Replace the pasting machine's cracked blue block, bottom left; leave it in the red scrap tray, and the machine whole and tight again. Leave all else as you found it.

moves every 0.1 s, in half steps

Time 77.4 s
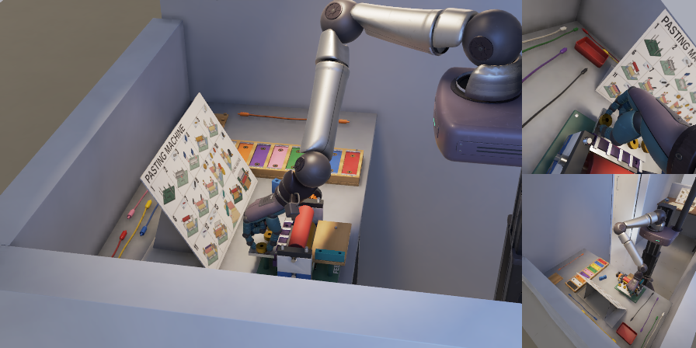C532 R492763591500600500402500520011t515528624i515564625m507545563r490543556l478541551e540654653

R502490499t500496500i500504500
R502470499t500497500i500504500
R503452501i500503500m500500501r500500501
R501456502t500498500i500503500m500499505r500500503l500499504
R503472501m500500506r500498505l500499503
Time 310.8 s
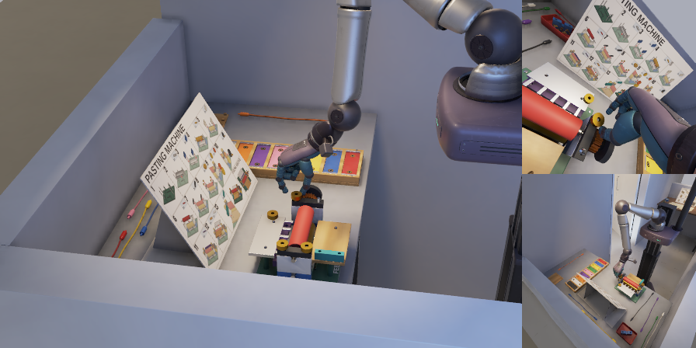C532 R511753631500600500402500519017t512524625i515568626m506543574r490540566l479539560e547618654

R517498419
R547498478t510508500
R550500551t503504500
R525500597t500501500e560496566
R488500578e537492537
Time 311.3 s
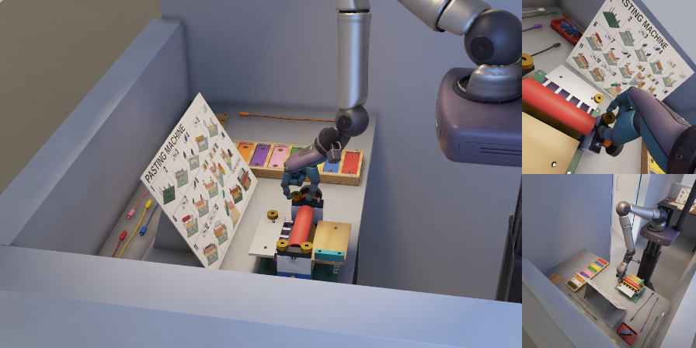C532 R515753629500600500402500519017t516526625i515573626m506543574r490540566l479539560e547618654

R458500519i500494499e494496492
R453498447e454500449
R479498401i500500499e442506433
R519500419i500501500
R549498477t511508500i500501500
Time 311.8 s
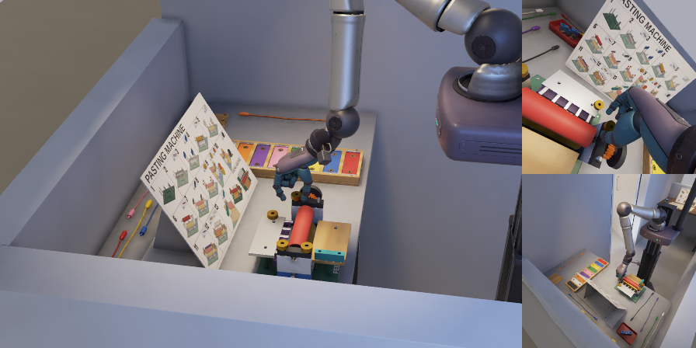C532 R511753623500600500402500519018t512523625i515568625m506543574r490540566l479539560e543618649

R550500551t504504499
R523498598t501501500
R485500577t499500500i499499500
R458500519t499499500i499493499
R456498448i500498500
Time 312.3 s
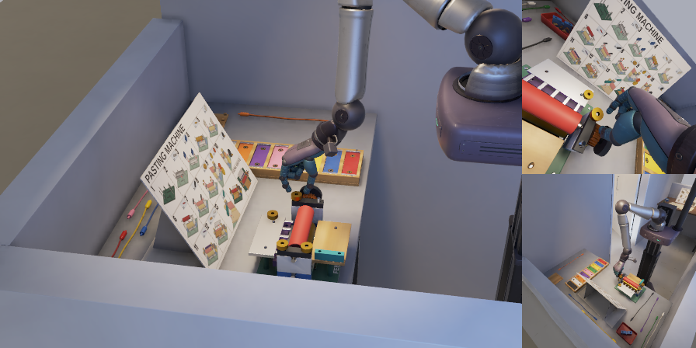C532 R513753634500600500402500519015t515526624i515569625m506543574r490540566l479539560e548618655

R480498403e445506436
R518498421e468512463
R547498478t509508500e505510511
R550500551t503504500
R524498596t500501500
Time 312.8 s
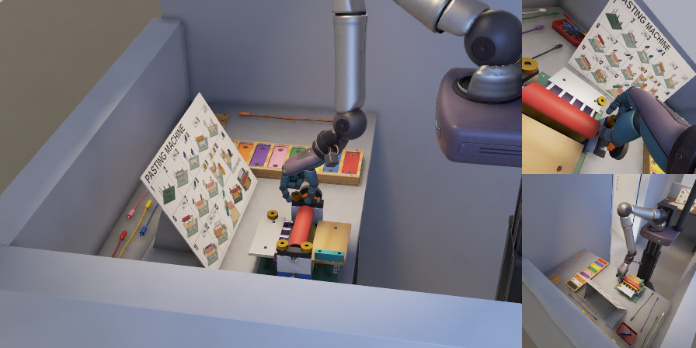C532 R515753625500600500402500519015t516526624i516569626m506543574r490540566l479539560e545619651

R485500577
R458500519i499493499
R457498455i500498500
R483498419
R511498438
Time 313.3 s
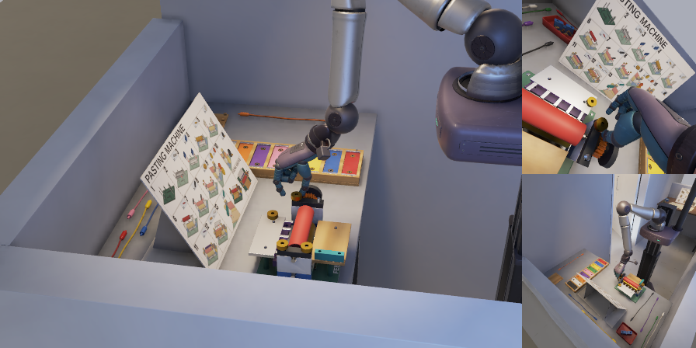C532 R510753629500600500402500520019t505522624i515568626m506543574r490540566l479539560e544617650

R521498480t512505501
R517498520t509505500
R513500529t502501500
Rt499500500
hold
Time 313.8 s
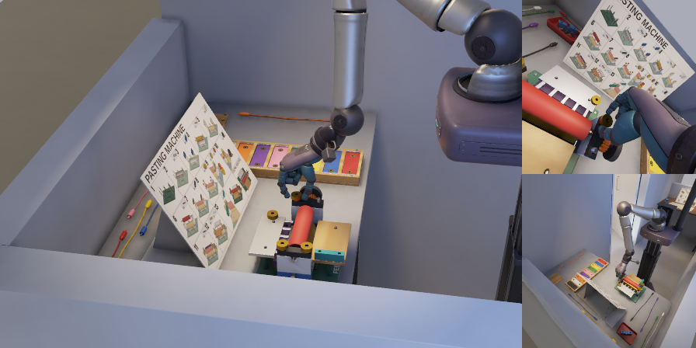C532 R513753628500600500402500519014t517526625i515568626m506543574r490540566l479539560e545618651

hold
hold
Rt499506500i500494500
hold
R502498499t500502499i500498499
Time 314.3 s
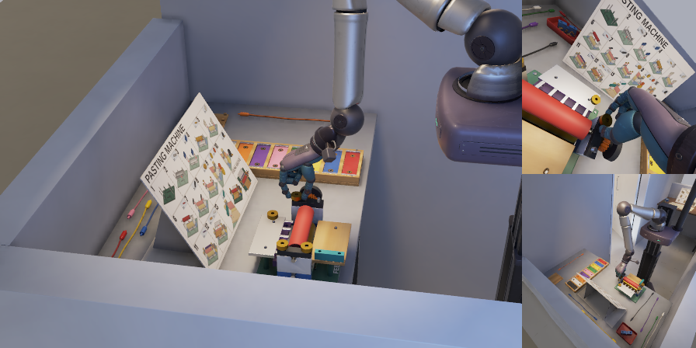C532 R513753628500600500402500519011t515528625i515565626m506543574r490540566l479539560e545618651

Rt501512496i502489496m500500499r500500499l500501499
R502498499500512500500t502521492i503479492m500500497r500500497l501500497
R500498500500534500500t503528489i505473489l501500497
R500498500500556500500t503529488i505472488m500500497r500500497l501501497e472506467
R500498500500568500500t504530488m500500497r500500497l501500497
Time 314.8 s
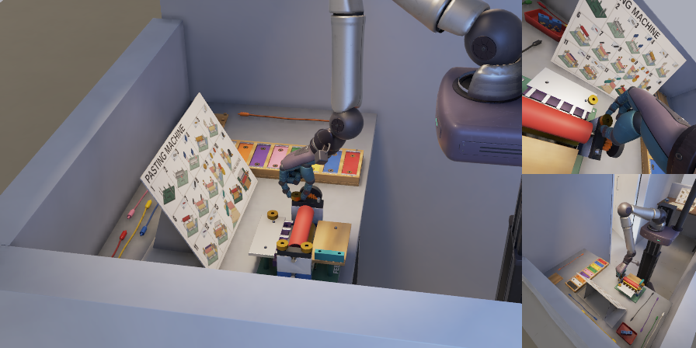C532 R513753628500600499408500539008t512529624i515563625m506543570r490540562l479540556e542618648

R503498501500572500500m500500497r500500497l500500498
R503498501502572499500t508530488m500500497r500500497l500500498
R504498503502564499500t510529489i505475489m500500497r500501497l500500498
R504498500502548499500t510528490i504476490m500500497l500501498e485508479
R505498502500536500500t511526490i504478491m500500497
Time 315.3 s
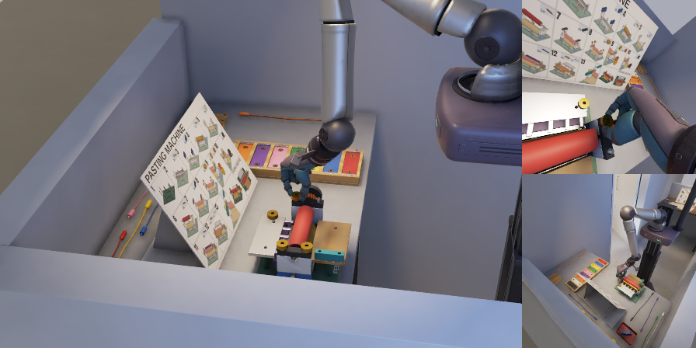C532 R512753628500600500434500575008t510529624i515562625m507543565r490541558l479540552e537620641

R505498502500528500500t511525491i504479492r499501499l500501499
R503498501500498500500m500501498l500501499
Rr500501499
Rt512525492m500501499r500501499l500501499
hold
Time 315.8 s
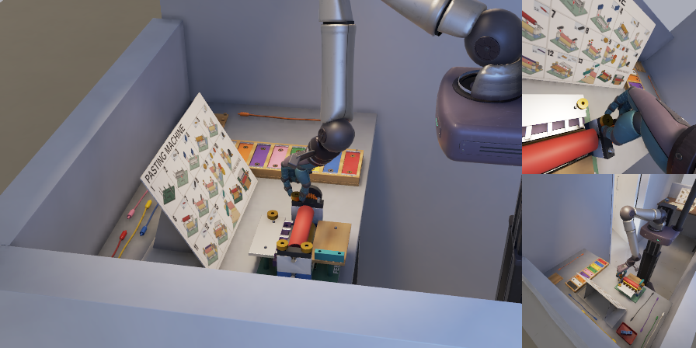C532 R513753628500600500435500576009t511529624i517563625m507545563r490542556l478542551e537620641

hold
Rt510521493i502482493r500501500
R502496499t504509498i500492498
Rt500499500i500501500r500499500
R500488500t500497500i500503500r500499500
R500462500500496500500t501496500i500504500
R497438499500488500500t502492500i499508500m500499504r500500503l500499503
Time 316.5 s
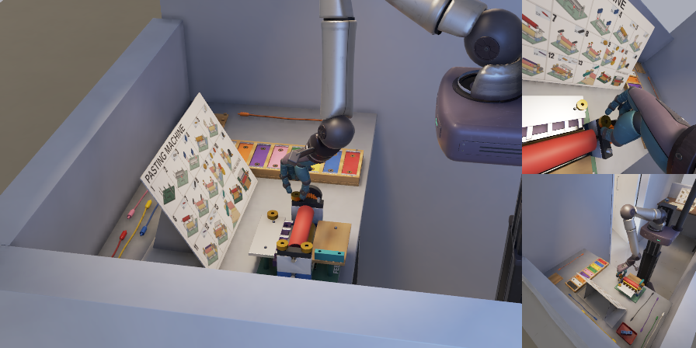C532 R512751628500600500434500575014t511526624i517566625m507545563r490542556l478542551e537618641

R488438495500478500500t503494500i499506500m500498507r500499503
R478458491500468500500t503497500i499503500m500498507r500499507l501498506
R467488488500462500500t502500500i499501500m500500506
R460510487500460500500t501501500m500501504r500500504l500500503
R460524487500458500500m500501503r500500502l500500502
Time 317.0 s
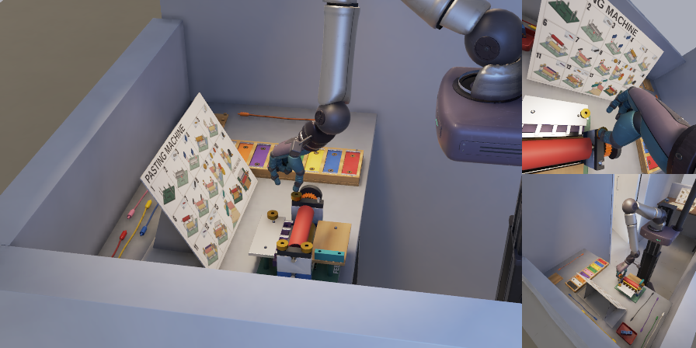C532 R506745626500600500418500557022t515521624i516572625m507543573r490540564l478540558e540610640

R461528486500458500500i499500500r500500502e497530517
R466532486500458500500e497536521
R470536489498458501500l500500501e499540525
R475542490498458501500e500544527
R482544496498462501500
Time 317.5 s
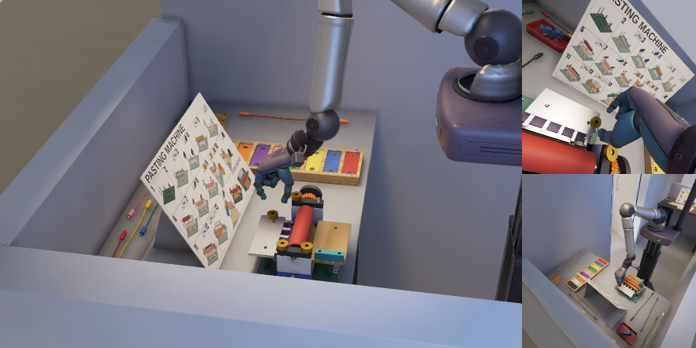C532 R499753623501600500404501529021t515521624i515572625m507543574r490540566l478539559e539617643

R492532497501472502500
hold
hold
R502500499
hold
hold
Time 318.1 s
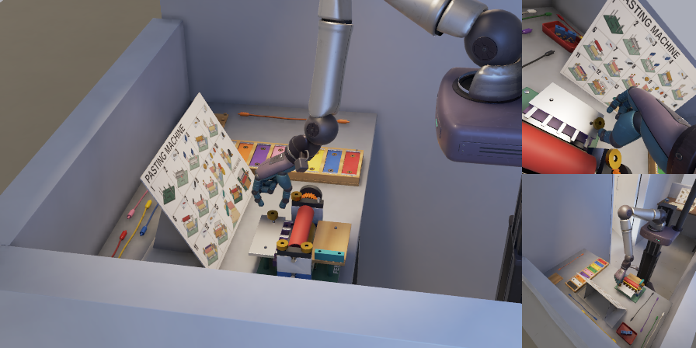C532 R498756623500600500402500520021t515521624i515572625m507543574r490540566l478539559e540621646

R502516499
R504532500
R504542500
R503538501
R503524501
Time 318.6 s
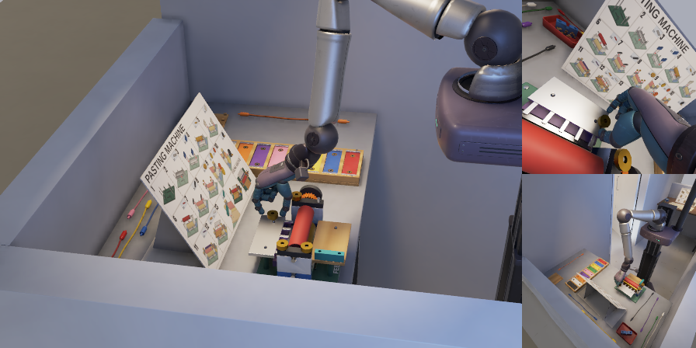C532 R498762623500600500402500520021t515521624i515572625m507543574r490540566l478539559e538627647

hold
R502502499
hold
hold
Rt500511500i500489500
Rt501505499i501495499
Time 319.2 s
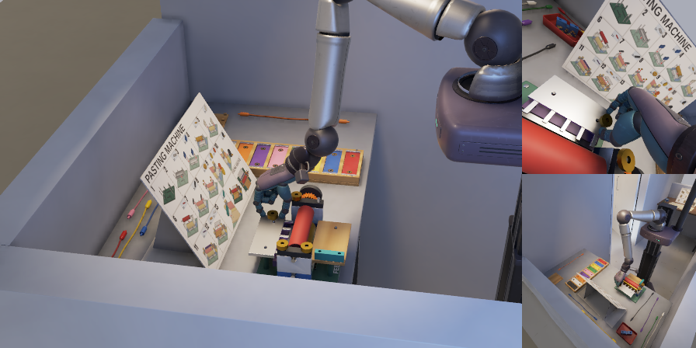C532 R498763623500600500402500520014t515526624i515567626m507543574r490540566l478539559e538629647

Rt500503500i500496500
Rt500501500i500498500
Rt501509498i501490498m500500499r500500499l501500499
Rt501516496i502483495m500500497r500500497l501500497
Rt502519494i503481493
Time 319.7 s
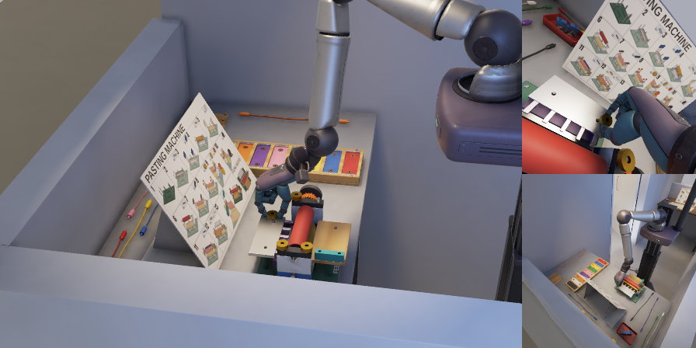C532 R498763623500600500402500520010t515529624i515564625m507544572r490540564l479539557e538629647

Ri503482494m500500497r500500497l501500497
R503482501t501519494i503482494m500500497r500500497
R503454501m500500497r500500497l500500498
R513424503m500500497r500500497l500500498
R531408504
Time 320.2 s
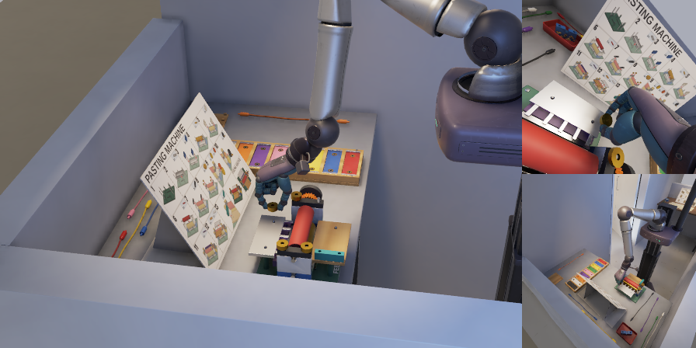C532 R499756623500600500402500520009t515529624i515564625m507544567r490540559l479540554e539623646

R558410509m500500497r500501497l500501498e545414518
R584424511
R603440513m500500497l500501498
R612452513m500501498r499501499
R603482513
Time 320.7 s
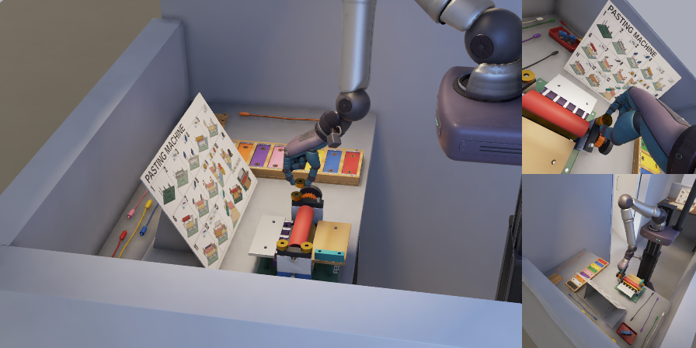C532 R515742625500600500402499520009t515529624i515564625m507544564r490541557l479541551e550608651

R579528509
R550552506r500501499l500501500
R526544503
hold
hold
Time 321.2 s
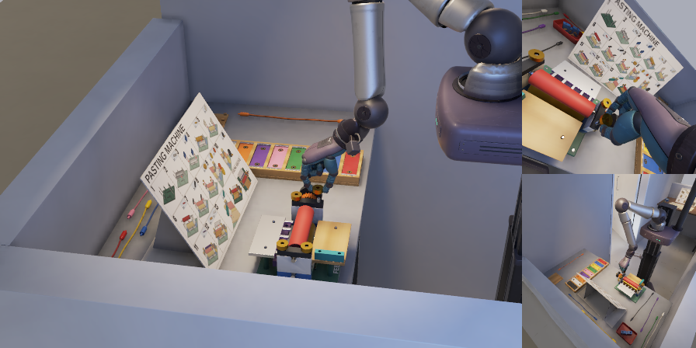C532 R526748627500600500402500520010t515529624i515564625m507545563r490542556l478542551e552615658

hold
hold
R502500495
R502500490
R504506489
R504514494e499520507
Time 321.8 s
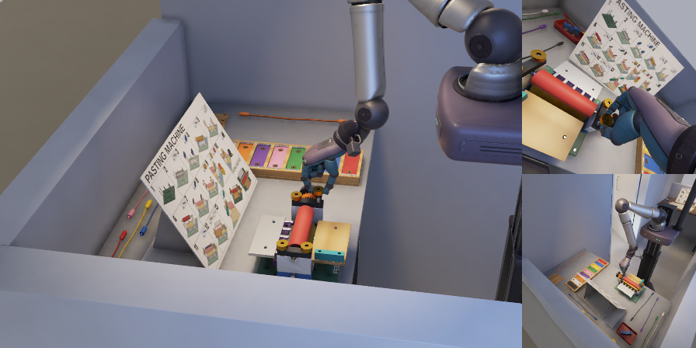C532 R526748626500600500402500520010t515529624i515564625m507545563r490542556l478542551e551616657

R504522498e498528510
R503524501
R502518499
hold
hold
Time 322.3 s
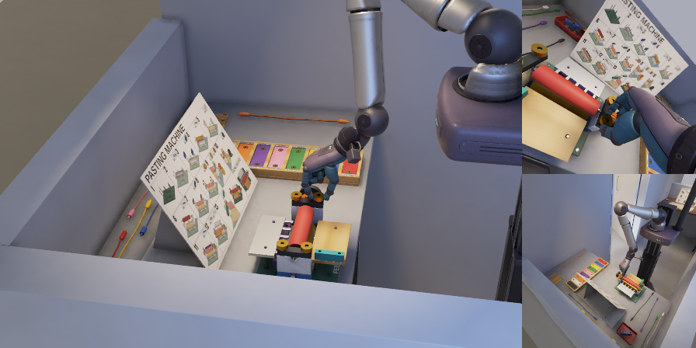C532 R526753625500600500402500520010t515529624i515564625m507545563r490542556l478542551e550621659

hold
Rt501514496i502486496
Rt501505499i501495499
R501498497t500499500i500501500
R500498491t500498500i500502500
R495498473
R496498462
R518498482
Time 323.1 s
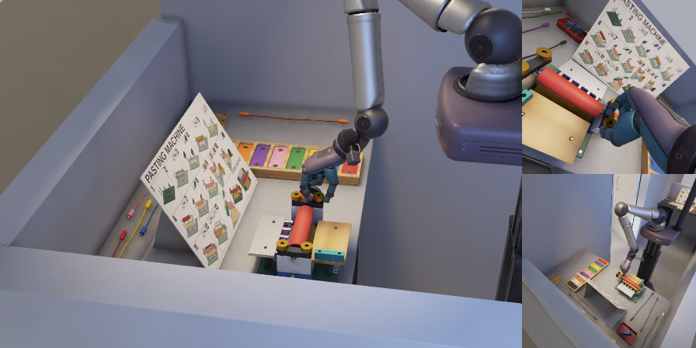C532 R525752622500600500402500520014t515527624i515566625m507545563r490542556l478542551e548622657

R538498521t500499500i500501500m500499504r500498503l500500502
R530498568m500500506r500498506l501498505
R501500587i500501500m499500506r500500505l500499503
R472500550m499499505r500500503
R451500482i500497499r500500502l500500502
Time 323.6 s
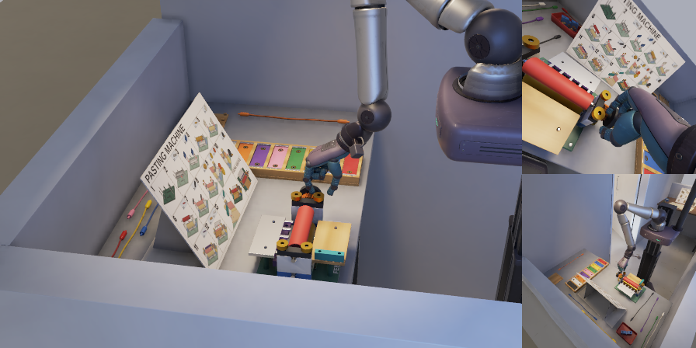C532 R528752631500600500402500520015t515526624i515569625m506544570r490541562l478541555e554619661

R464498420i500499500m500500502r500500502e446512451
R498500403m500500502r500500502e445520454
R535498446t509505500r500500502l500500502
R553500516t507507500m500500502
R539498577t502502500r500500502
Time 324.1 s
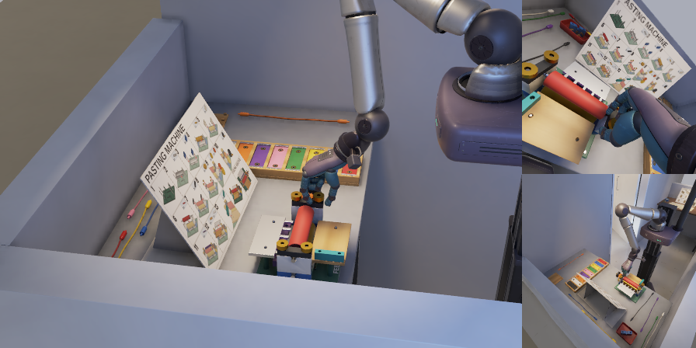C532 R527752621500600500402500520015t516526624i515568625m506543573r490541565l478540558e547622656

R506500596t499500500l501499501
R472500555
R451500482
R465498421
R498498403e445520449
